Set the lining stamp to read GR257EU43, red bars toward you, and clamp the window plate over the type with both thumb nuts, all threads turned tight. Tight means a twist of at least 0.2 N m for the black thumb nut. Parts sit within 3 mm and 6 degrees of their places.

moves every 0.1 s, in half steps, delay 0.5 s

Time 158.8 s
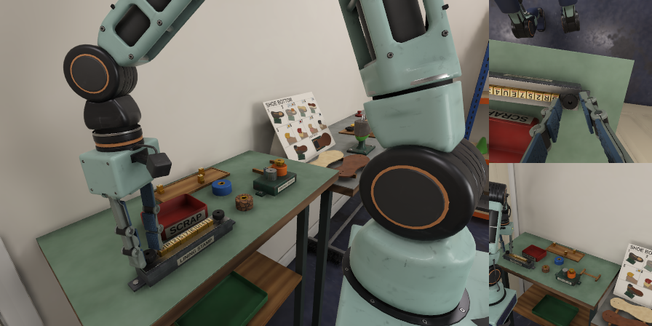C521 R457568334500600501473501404034e529448332

R500500500500550500500
R500500500500580500500
R500500500500606500500
R500500500498616501500
R500500500498616501500
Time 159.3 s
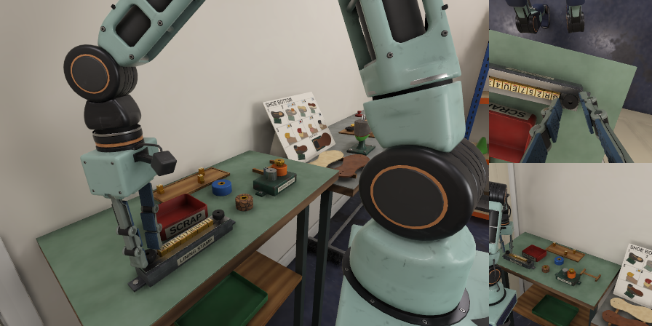C521 R457568334500600501474501403029e529448332

R500500500500618500500
R500500500500620500500
R500500500500620500500
R500500500500618500500
R500500500500618500500
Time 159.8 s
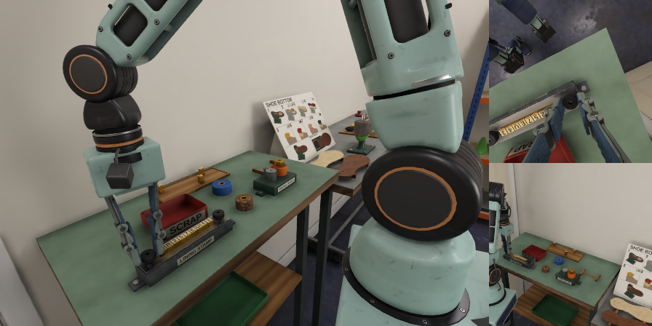C521 R457568334500600500409500459025e529448329

R500500500500616500500
R500500500500620500500
R500500500500620500500
R500500500500616500500
R500500500500618500500
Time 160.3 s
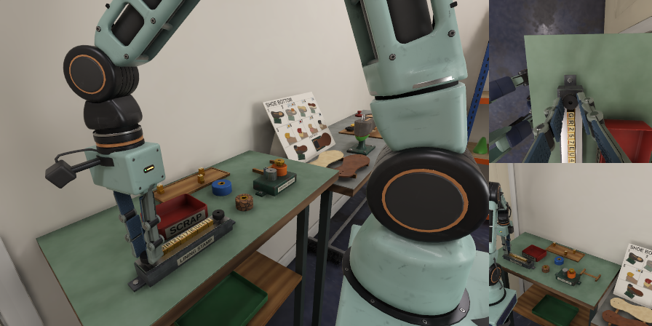C521 R457569334500600500417500556025e528447326

R500500500500618500500
R498500501500616500500
R498500501500620500500
R498500501500620500500
R500500500500618500500
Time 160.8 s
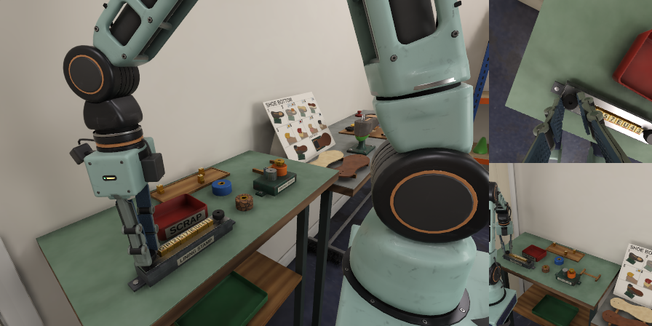C521 R457569334500600500525500597025e528447322

R500500500500618500500
R500500500500618500500
R500500500500618500500
R500500500500618500500
R500500500500614500500
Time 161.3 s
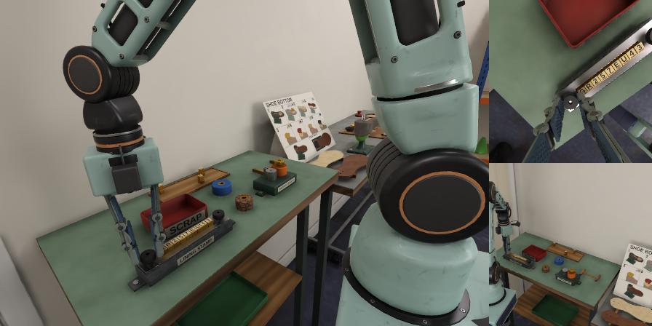C521 R457569334500600500598500520025e527447320

R500500500500592500500
R500500500500562500510
R500500500500512500508
R500498500500460500500
R500498500500418500500
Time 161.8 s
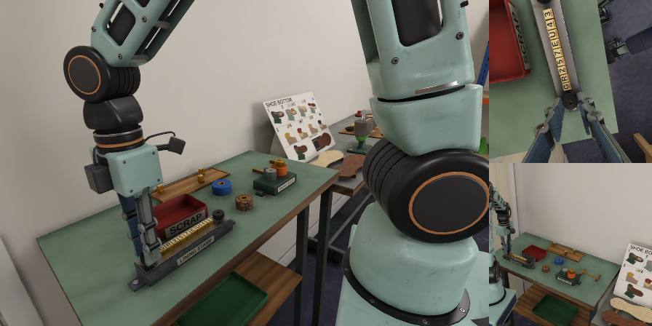C521 R457569334500600500561500420025e527447317

R501500502500394500500
R500500500500384500500
R500500500500380500500
R500500500500382500500
R500500500500384500500
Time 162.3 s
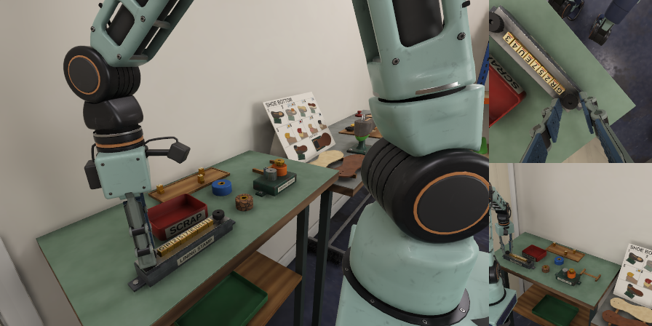C521 R457568334500600500548500413034e527447317

R500500500500382500500
R500500500500382500500
R500500500500382500500
R500500500500380500500
R500500500500380500500
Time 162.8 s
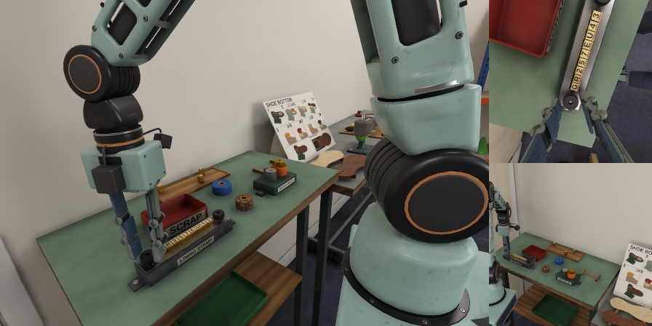C521 R457568334500600500600500492034e527447319

R500500500500380500500
R500500500500384500500
R500500500500382500500
R500500500500382500500
R500500500500380500500
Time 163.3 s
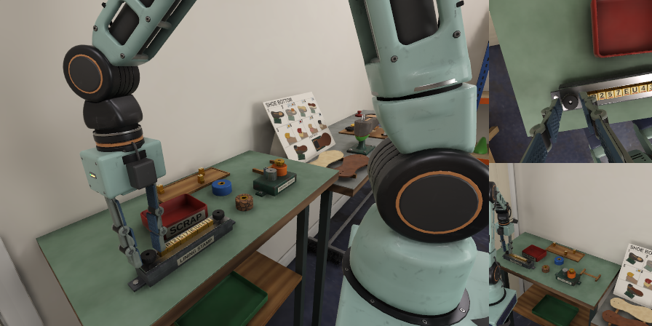C521 R457568334500600500551500586034e528447321

R500500500500382500500
R500500500500382500500
R500500500500380500500
R500500500500382500500
R500500500500382500500e504502519
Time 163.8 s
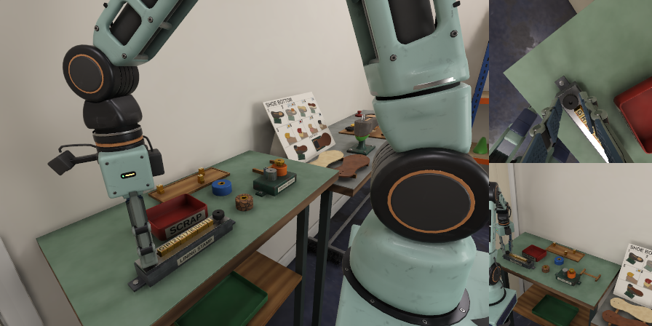C521 R457568334500600500435500576034e528447325

R500500500500382500500
R500500503500382500500
R500500500500386500500
R500502500500410500500
R500502500498436501500
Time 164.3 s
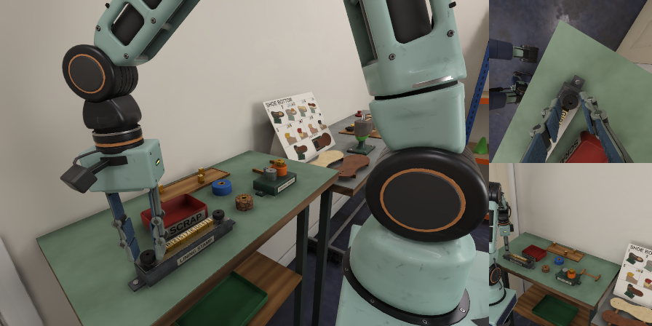C521 R457568334500600500403500475034e529448328

R500500500498466501500
R500498500500488500500
R500500500
hold
R500500500500506500466
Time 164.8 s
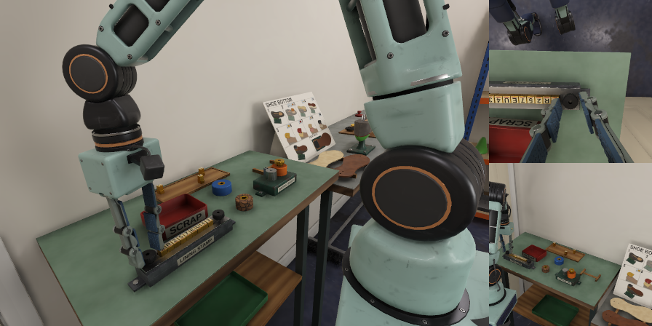C521 R457569334500600500468500405034e529448332

R500500500500526500500
R500500500500552500500
R500500500500582500500
R502500499500604500500
R502500499500616500500
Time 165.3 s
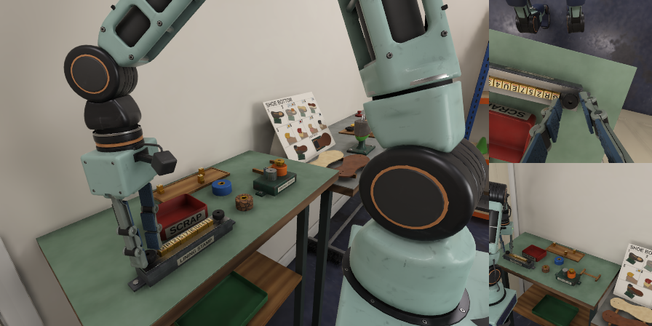C521 R457569334500600500478500402034e529448333

R500500500500618500500
R500500500500618500500
R500500500500618500500
R500500500500620500500
R500500500500616500500
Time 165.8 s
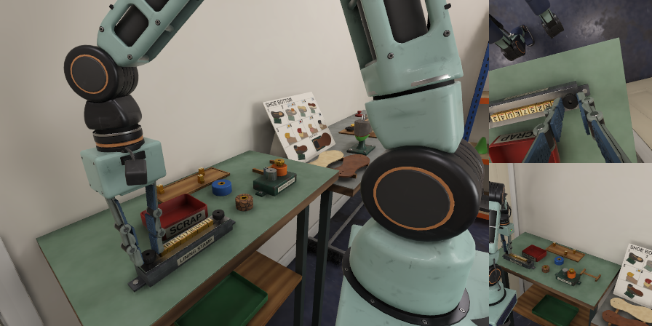C521 R457569334500600500420500440025e529448329

R500500500500618500500
R499500498500618500500
R500500500500616500500
R500500500500618500500
R500500500500618500500
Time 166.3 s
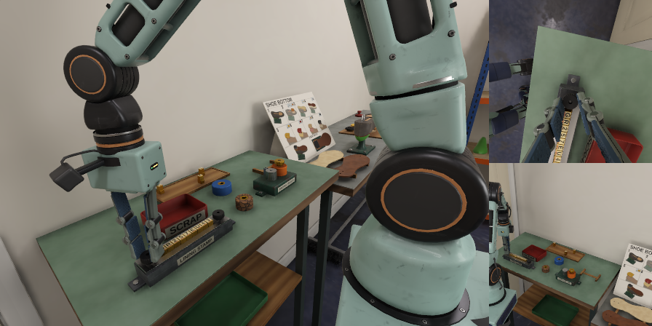C521 R457569334500600501407500536025e528447326

R500500500500618500500
R498500501500618500500
R498500501501618502500
R498500501501616502500
R498500501500618500500
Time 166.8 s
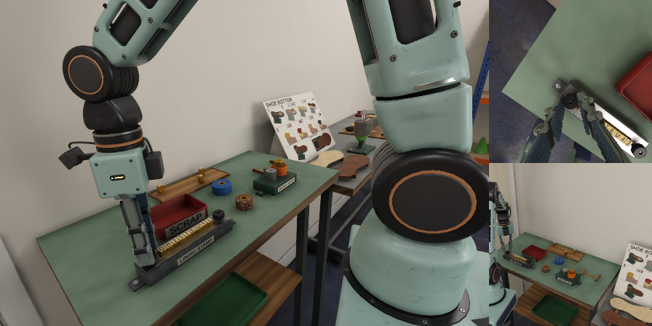C521 R458569334500600500503500600025e528447322

R498500501500618500500
R500500500501618502500
R500500500501618502500
R501500502500620500500
R501500502500620500500
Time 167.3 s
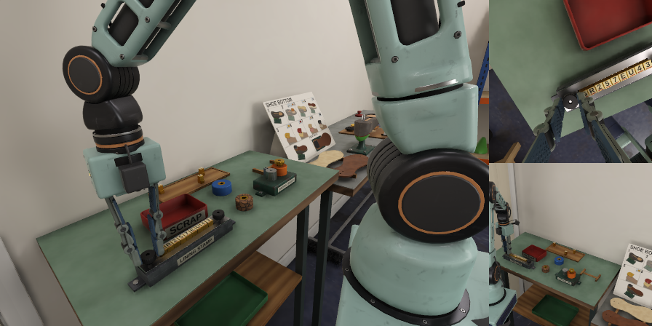C521 R457569334500600500591500541025e527447320

R501500502500614500500
R501500502500594500500
R500500500500562500510
R500500500500512500508
R500500500500462500500
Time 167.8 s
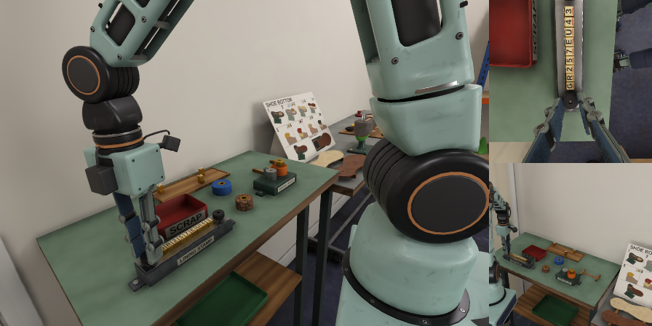C521 R457569334500600500583500444025e527447318

R500500500500420500500
R500500500500392500500
R500500500500386500500
R500500500500384500500
R500498500500384500500
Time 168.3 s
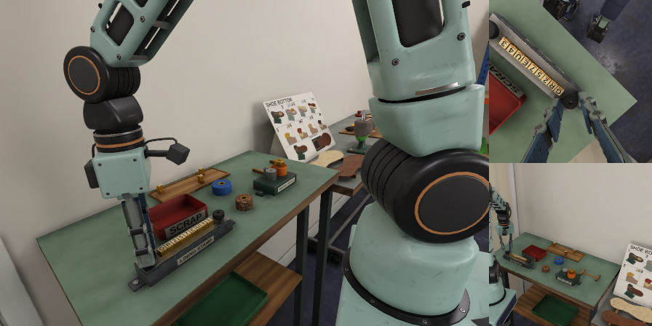C521 R457569334500600500535500406033e526447317

R500498500500382500500
R500500500500382500500
R500502500500382500500
R500502500500384500500
R500500500500382500500
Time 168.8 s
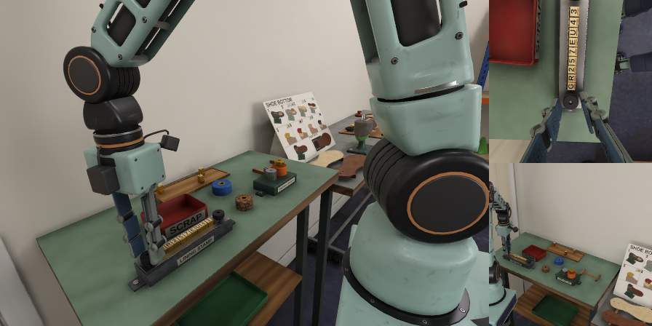C521 R457569334500600500598500480033e527447319

R500500500500384500500
R500500500500382500500
R500500500500384500500
R500500500500382500500
R500500500500382500500
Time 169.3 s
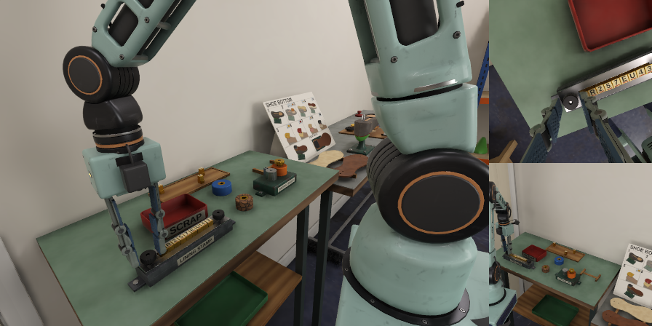C521 R457569334500600500569500572033e527447321

R500500500500384500500
R500500500500384500500
R500500500500386500500
R500500500500410500500
R500500500500436500500
